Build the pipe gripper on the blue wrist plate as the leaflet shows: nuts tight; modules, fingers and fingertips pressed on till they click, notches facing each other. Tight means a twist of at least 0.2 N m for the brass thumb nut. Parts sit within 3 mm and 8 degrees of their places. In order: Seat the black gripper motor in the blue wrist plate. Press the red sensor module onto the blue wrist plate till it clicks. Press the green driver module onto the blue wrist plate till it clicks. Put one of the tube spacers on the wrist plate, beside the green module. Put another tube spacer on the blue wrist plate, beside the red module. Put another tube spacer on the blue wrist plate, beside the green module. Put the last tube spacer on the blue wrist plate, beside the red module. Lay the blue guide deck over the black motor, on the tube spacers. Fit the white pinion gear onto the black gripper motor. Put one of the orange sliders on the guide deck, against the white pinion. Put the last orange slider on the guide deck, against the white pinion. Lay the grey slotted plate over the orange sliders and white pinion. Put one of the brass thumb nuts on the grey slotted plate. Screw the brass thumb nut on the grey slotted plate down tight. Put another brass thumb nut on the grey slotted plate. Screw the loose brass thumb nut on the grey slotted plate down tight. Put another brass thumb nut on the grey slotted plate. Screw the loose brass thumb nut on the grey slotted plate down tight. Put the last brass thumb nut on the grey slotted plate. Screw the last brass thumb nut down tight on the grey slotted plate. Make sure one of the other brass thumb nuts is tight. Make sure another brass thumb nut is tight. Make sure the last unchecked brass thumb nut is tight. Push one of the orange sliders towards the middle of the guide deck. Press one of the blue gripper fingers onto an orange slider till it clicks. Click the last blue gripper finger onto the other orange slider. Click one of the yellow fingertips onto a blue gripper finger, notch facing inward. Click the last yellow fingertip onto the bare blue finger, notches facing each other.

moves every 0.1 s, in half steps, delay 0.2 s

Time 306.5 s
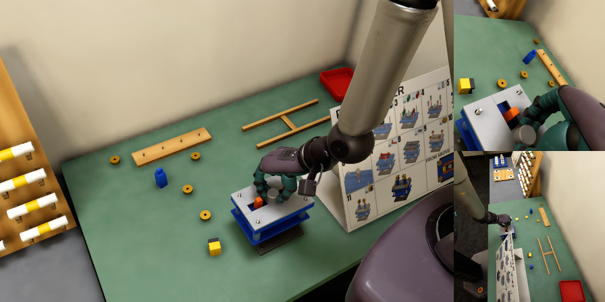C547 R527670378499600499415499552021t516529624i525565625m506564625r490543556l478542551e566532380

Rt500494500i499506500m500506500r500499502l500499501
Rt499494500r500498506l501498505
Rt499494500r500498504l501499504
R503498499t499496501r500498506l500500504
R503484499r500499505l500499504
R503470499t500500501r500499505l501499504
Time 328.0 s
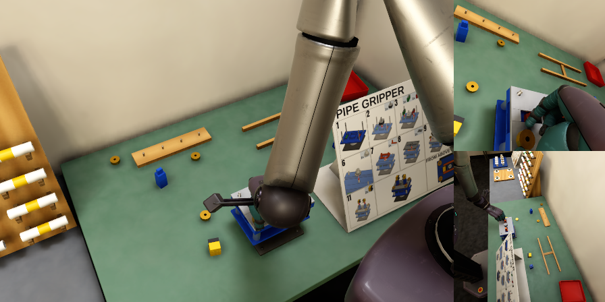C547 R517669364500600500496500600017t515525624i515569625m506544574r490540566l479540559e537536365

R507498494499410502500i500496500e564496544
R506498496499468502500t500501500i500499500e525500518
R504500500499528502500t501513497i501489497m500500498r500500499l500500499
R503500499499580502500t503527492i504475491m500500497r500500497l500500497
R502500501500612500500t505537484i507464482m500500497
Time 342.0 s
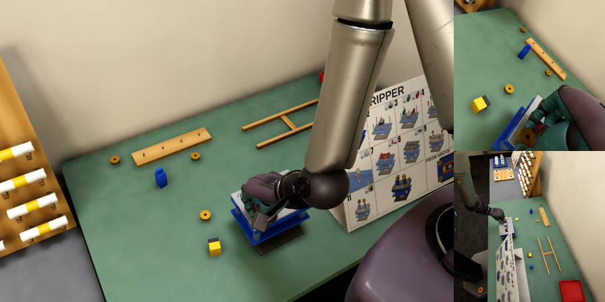C547 R517669363500600500432501573008t516530624i516562625m506544572r490540564l479539558e548536374

Rt502526490i504474489m500500497l500500498
Rt502523491i505476490m500500497r500500497l500500498
Rt501521492i503478491m500500497l500501498
R501498498500504500500t504520493m500500497r500501497l500501498
R500498500500528500500t508524491i498474488m500500497l500501498
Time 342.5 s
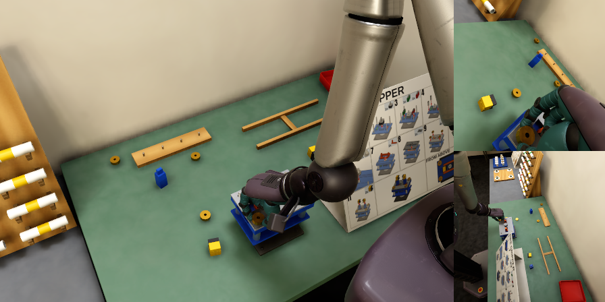C547 R518669363500600500424500565006t512532623i524562625m506544567r490540560l479540554e552536376

R504498502498556499500t507523491i504476490r500501498l500501498
R504498502498592499500t505522492i504478491m500501498
R502498501500616500500t504520493r499501499l500501499e432512461
R500498500500634500500t506526490i498473488
R503498499501644498500t507527489i501474488r500501499
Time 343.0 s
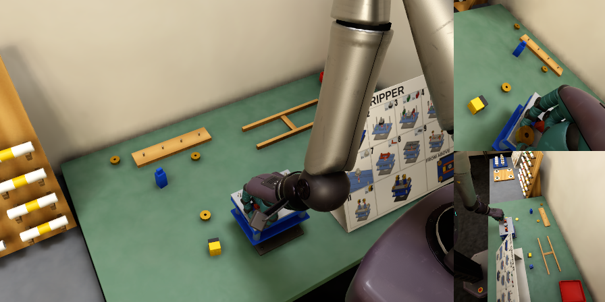C547 R518669363499600499447501585008t514531623i521562625m506544563r490541557l478541552e547536374

R503498499501650498500i502476489r500502499e461528494
R503498497501652498500t506526490i503478491
R503498497498652499500t503524492i503481493
R503498497498652499500t502522492i503482493
R501498498498652499500t503521493
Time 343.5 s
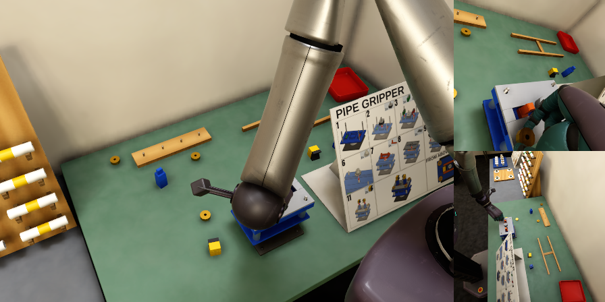C547 R518670363499600500540500592009t517529624i517562625m507545563r490543556l478542551e537541370

R503498497498652499500t503519494i503483494
R503498497498650499500i503484494
R501498498498648499500t502515496i502487496
R501498498498634499500t500506499i500495499
R500498500498612499500t500499500i500501500
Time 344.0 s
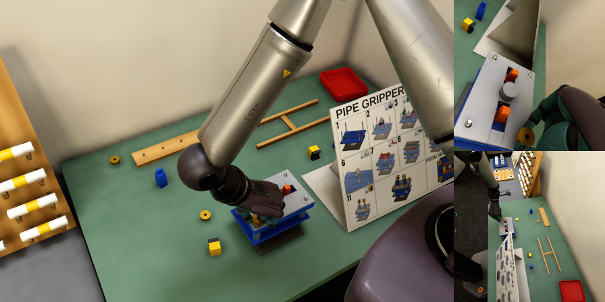C547 R518670363499600501599501514009t517529624i516562625m507545563r490543556l478542551e539547377

R501498498498554499500t500497500i500503500
R501498498498490499500t500497500i500503500
R501498498499428502500
R501498498499388502500t500498500m500499502r500499502l500499501
R503498499500366500500t499499500i500502500m500499506r500498504l501498503
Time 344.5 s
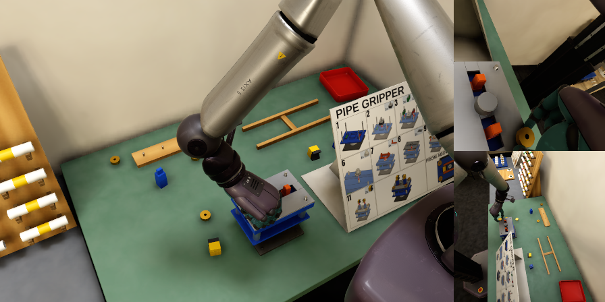C547 R518669363500600500595500468014t517526624i515566625m507545563r490543556l478542551e545550383

R502498501502356501500t499499500m500499508r500496505l501498506
R502498501502352501500m500500508r500499505l500500504
R500498500502350501500i500501500r500500504l500500502
R501498498502350501500t499500500r500501503l500500502
R501498498502350501500m500500501r500500502
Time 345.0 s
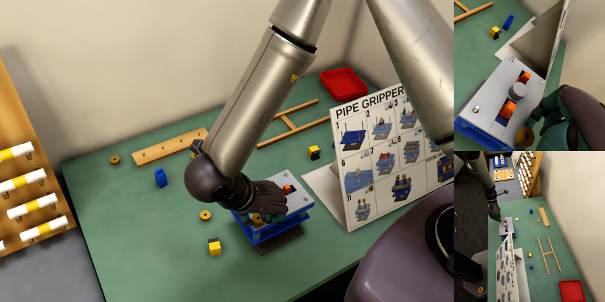C547 R518669363499600499583501555016t516525624i515568625m507543572r490540562l478540556e538546375

R503498497502350501500r500500502e512464477
R503498497502350501500m500500501l500500501
R504498495500352500500
R504498495500356500500t500503500i500498500r500500501l501499501e556478527
R505498494500370500500t500499500i500496500
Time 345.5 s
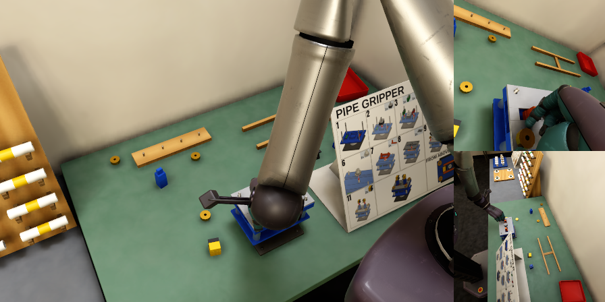C547 R517669364500600500496500600017t515525624i515569625m507543574r490541565l478540558e538539369

R507498494500388500500t500499500
R506498496499442502500i500496500
R507500499499504502500t500503500i500499500
R504500500499566502500t501515496i502487496m500500499r500500498l500500499
R502500501500606500500t503529490i504474489m500500497r500500497l500500497e440514467
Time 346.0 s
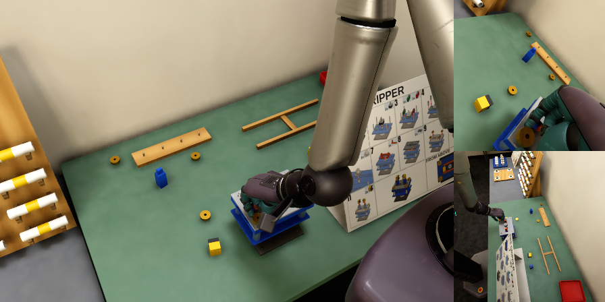C547 R518669363500600500430500572015t515524624i515566625m507543574r490541566l479539559e548535374

R503500499500630500500t505538483i507464481
R503498499501642498500i507466482m500500497r500500497l501501497
R503498497501648498500t507538482i507467483m500500497r500500497e458528490
R503498497501650498500t507536484i506469485m500500497l501501498
R504498495498652499500t508533486i505473487m500500497r500500497l500500498
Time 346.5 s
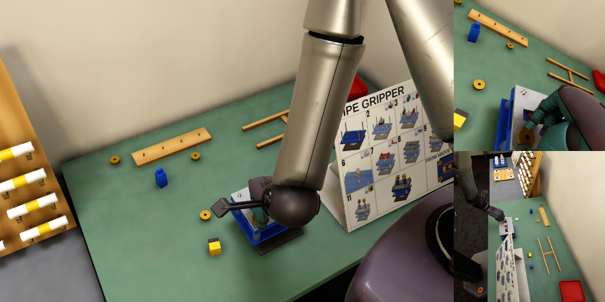C547 R517670364499600500496500600008t512529624i516561624m507543570r490541562l479540556e539538369

R506498496498652499500t509529489i504476490m500500497l500500498
R504498495498652499500t509524491i503480492m500500497r500501497l500500498
R503498497498652499500t508521493i501483493m500500497l500501498
R501500498498652499500t507519494i500484494r500501498
R501500498498650499500t505517495i502486495m500501499
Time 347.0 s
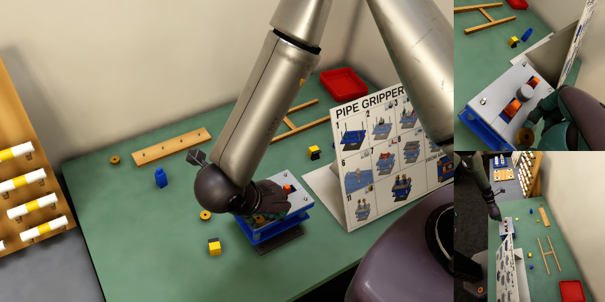C547 R518669363499600500583501555008t513529624i517562624m507544565r490541558l479540553e536544372

R500498500498638499500t501508498i501493498
R502498501498618499500t498500500i501500500m500500501r500500501l500499501
R502498501498566499500t498498500i500502500
R503500499500504500500t499497500i500503500
R501500498499440502500i500502500
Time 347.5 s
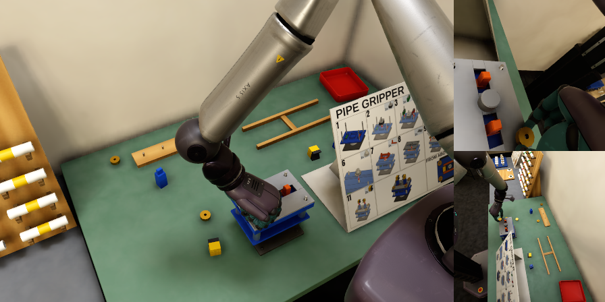C547 R518669363500600500594500467011t514528624i516564625m507544564r490541557l478540552e543549382

R501500498499394502500
R501498498500368500500t501498500m500499503r500500502l500500502
R502498501502356501500i500501500m500499504
R502498501502352501500
R502498501502350501500r500499501l501500501
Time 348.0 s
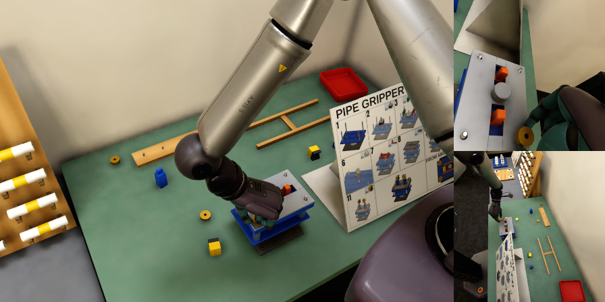C547 R518670363499600499599501515015t514525624i516566625m507543566r491541559l478540554e540548379

R501498498502350501500r500499501
R501498498502352501500m500500501r500500502l500500501
R502498496502352501500r500500502l500500501e509466475
R503498497502352501500m500500502l500500502
R503498497500352500500i500501501m499501503r500500502l501499502
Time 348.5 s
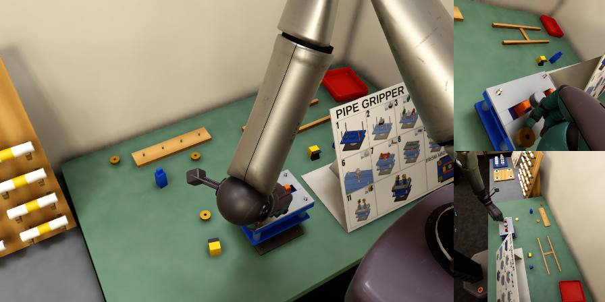C547 R518670364499600500540500592016t514524624i516567625m507543569r491541561l478540555e536541370

R504498495500354500500t501500501i499502501m499501505r499500504l500499504e558482532
R505498494500366500500t501504501i499497501
R507500494499384502500i500495500l500500502e579494553
R506500496499432502500t500506500e553498534
R505500498499492502500t500506498i500494498m500500499l501500499
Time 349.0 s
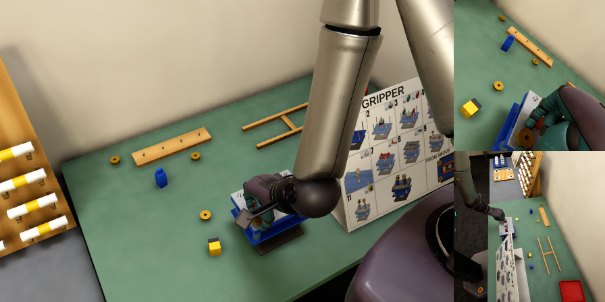C547 R517669363500600500446500584014t515526625i515567626m506543574r490541566l478539560e543536371

R504500500499554502500t501512496i502487496m500500497r500500497l500500498
R502500501500600500500t501517495i503481494l501500497e441514469
R502498501500628500500t502522492i504477491m500500497r500500497
R504498500501640498500t504526491i504476490m500500497r500500497l501501497
R505498498501648498500t504525491i503479491m500500497e456528487
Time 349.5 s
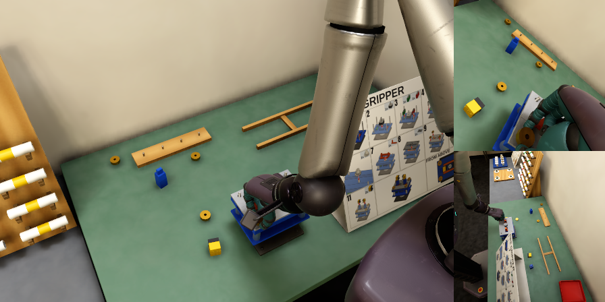C547 R518670363499600499449500586009t514529624i516563625m506544572r490541564l479539558e545537373

R503498497501650498500t505524492i502480492m500500497r500500497l500500498
R504498495498652499500t507523492i502482493m500500497r500501497l500500498
R504498495498652499500t507521493i503483494m500500497l500500498
R503498497498650499500t506519494i502485495m500500497r500501497l500501498
R502498496498650499500t506518495m500500497l500501498
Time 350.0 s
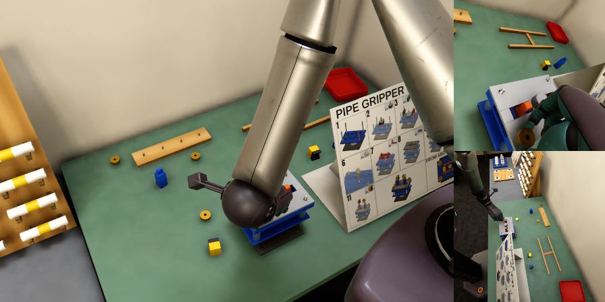C547 R518670364499600500551500586009t513529624i517562625m506544567r490541559l479540554e537542370

R501498498498650499500t505517495i502486495m500501498r500501498
R501500498498652499500t504515496i502487496m500501498l500501499
R500500500498642499500t501508498i501493498m500501500
R502500501497624501500t499500500i499500500m500499501r500499501l500500501
R502500501499592502500t500498500i500502500m500499501
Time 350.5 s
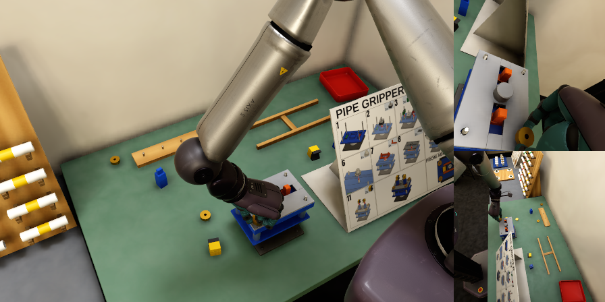C547 R518670363500600500600500501010t516529624i516563625m506545563r490542556l478541551e540548378

R502500501499554502500t501496500i500504500
R500500500500526500500t501497500
hold
Rt500498500
hold
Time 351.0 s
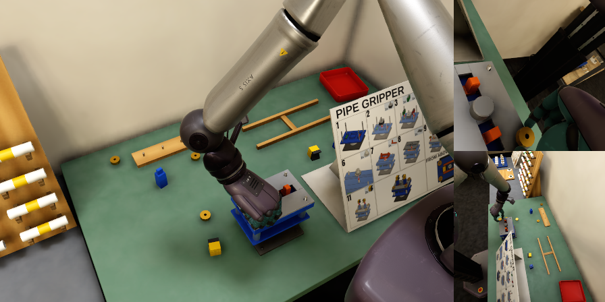C547 R518670363500600500588500453015t515525624i516567625m506544564r490541557l478541552e547551385

Rt500498500
R503498499499486502500
R503498499499460502500t500498500
R503498497500424500500
R503498497500392500500t500501500i500501500m500499504r500500502l501499502
R501498498500368500500m500500506r500499504l501498503
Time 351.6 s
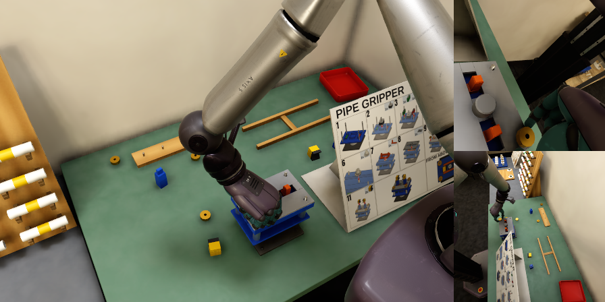C547 R518670363499600500593500462017t515523624i516567625m506544564r490541557l478541552e546551384

R502498501502358501500m500500506l500499502
R501498503502352501500i500498500m500500502r500499503l500500502
R499498508504350502500m500500502l500500502
R494498517504350502500i502495499r500500502
R487498525505348504500i502495499
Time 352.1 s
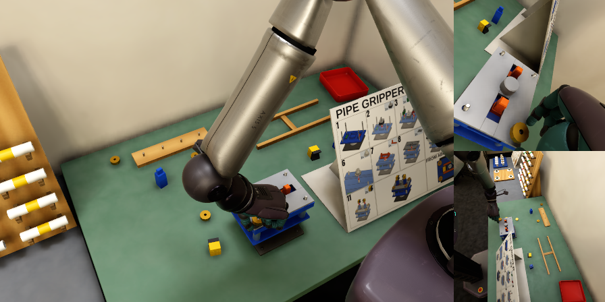C547 R519670360500600498588501548018t515524624i514572626m506543570r490540562l478540556e538547376

R478498530504346506500l501500501e510462474
R490502513500346500500i500500501m500500501r500500501e521468487
R502498496500350500500i499502500m500500502r500500501l500500502e534470502
R506498492500352500500r500500501l500500501
R508500493500362500500i500502500
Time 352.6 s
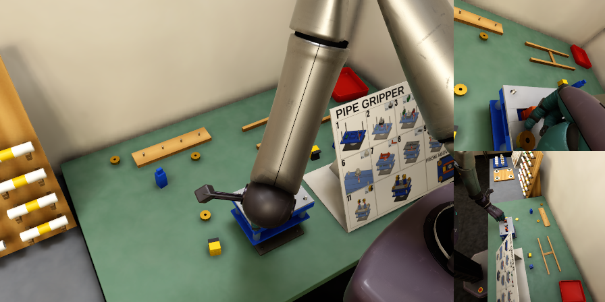C547 R517670364500600500505500600016t515524624i515566625m506543572r490540564l479539557e538540370

R508498493499380502500
R509498495499408502500r500500501l500500501
R509500495499442502500
R507500499m500500501
hold
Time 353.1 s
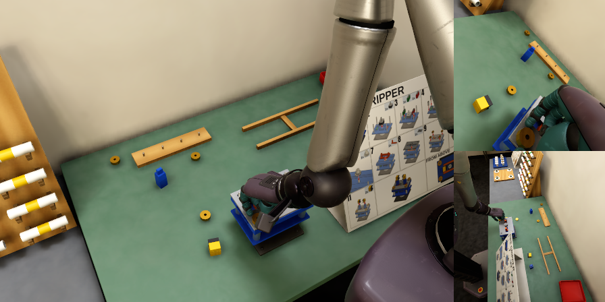C547 R518669363500600500429500570017t515524624i515569625m506543573r490540565l478539559e548535374

hold
hold
hold
R502498501500502500500t500504500i500496500
R502498501500508500500
R500498500500522500500t500504500i500496500
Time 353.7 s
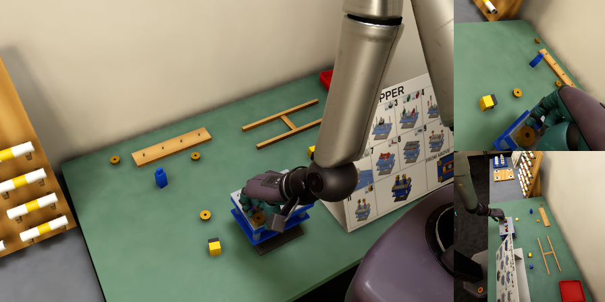C547 R518670363500600500424500564017t515524624i515569625m507543574r490540565l478539559e551535375

R501500498500540500500t500503500i500501500e471508487
R501500498500564500500t500499500i499500500
R503500499500580500500t501508498i501491498m500500499r500500499l501500499
R502500501500592500500t502518494i503481494m500500497r500500497l501500497
R503500499500596500500t503524492i504476491m500500497e451514473
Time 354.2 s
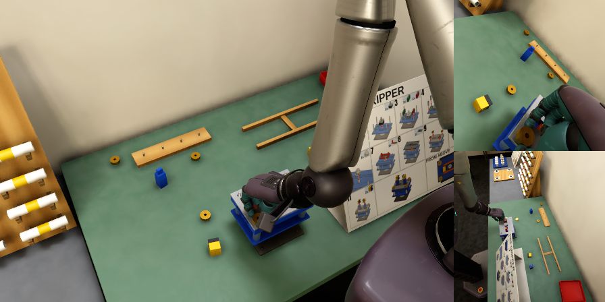C547 R518669363500600499436500577012t515528624i515567625m507543574r490540565l478539559e547536373

R503498497501600498500i503479492m500500497r500500497l501500497
R503498497501600498500t505524492i503479492m500500497r500500497
R503498497501600498500m500500497l500500498e475520497
R503498497500598500500m500500497r500500497l500500498
R503498499498588499500m500500497l500500498
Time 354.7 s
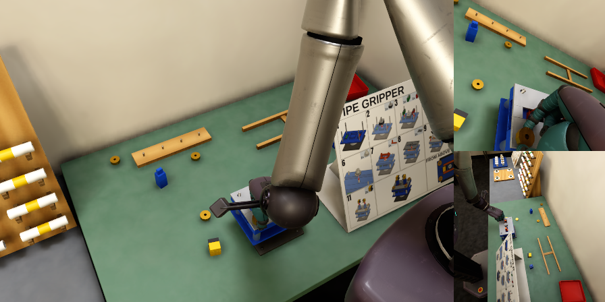C547 R518670363499600500496500600008t513530624i516562624m507543570r490540561l479539555e538538368

R503498499498574499500
R501498498498548499500t507524492m500500497r500501498l500501498
R501498498500526500500
hold
Rt507523491m500501499r499501499l500501499
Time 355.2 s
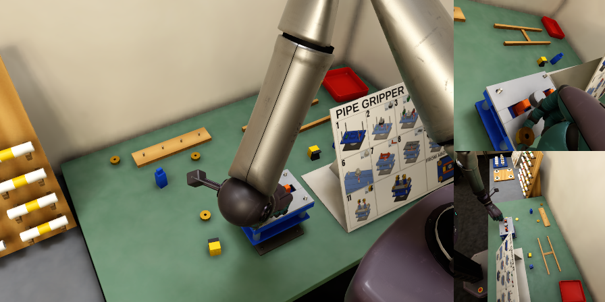C547 R518670363500600500550500587008t513530624i517563625m507543565r491540558l479540553e536542370

R503500499
hold
R503498499500502500500t507527489i503474489m500501500r500502500
R503498499500514500500t508536483i505466482
R503498499500528500500t508537482i506465482r500502499
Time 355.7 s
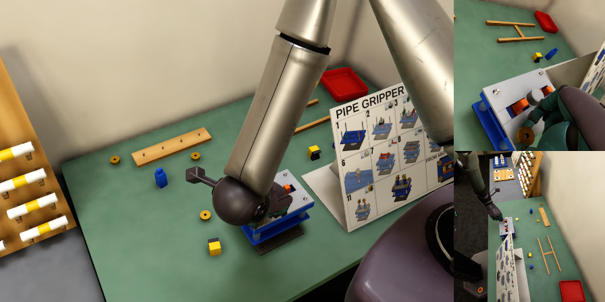C547 R518670363500600500553500585008t514531624i517563625m507544563r490541556l478541551e536542370

R503498499500538500500t508539481i508463481
R502498501500542500500
R502498501498544499500
R502498501500544500500
R504498502500546500500
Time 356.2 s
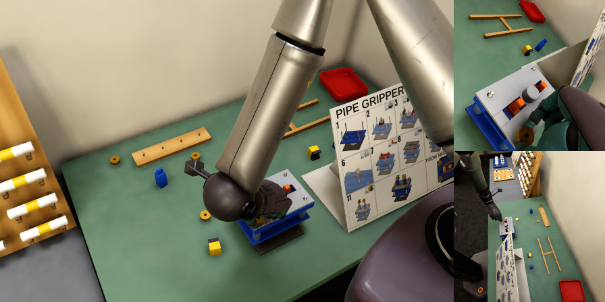C547 R518670363500600500567500574008t515531624i515563625m507545563r490543556l478541551e536543371

R504498502500546500500
R504498500500546500500
R504498500500542500500
R503498499500530500500
hold
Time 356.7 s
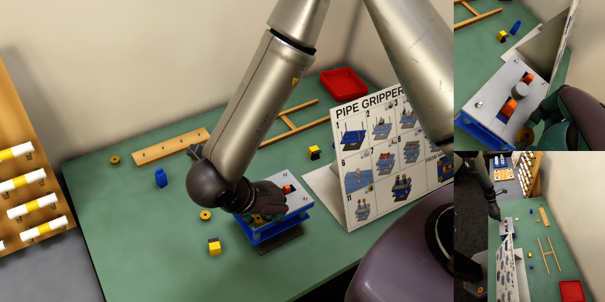C547 R518670363500600500586500551008t515531624i515563625m507545563r490543556l478541551e537546374

hold
hold
hold
R504498500500514500500
R504498500499526502500
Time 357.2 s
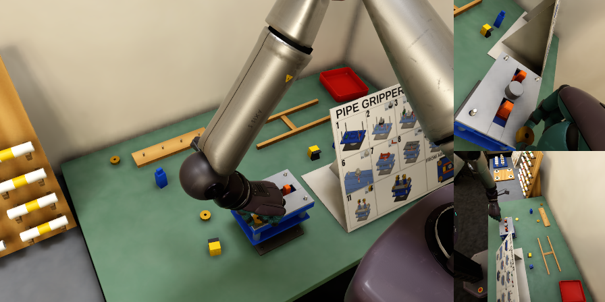C547 R518670363500600500592500539008t515531624i515563625m507545563r490543556l478541551e537547375

R504498502499536502500
R504498500500540500500
R504498500500542500500
R504498500500542500500
R504498500498542499500
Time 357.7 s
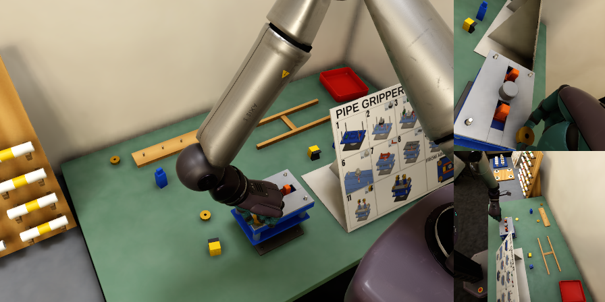C547 R518670363500600500598500522008t514531624i515563625m507545563r490543556l478541551e538547377

R503498499498540499500
R503498499500530500500
hold
Rt512539480
hold
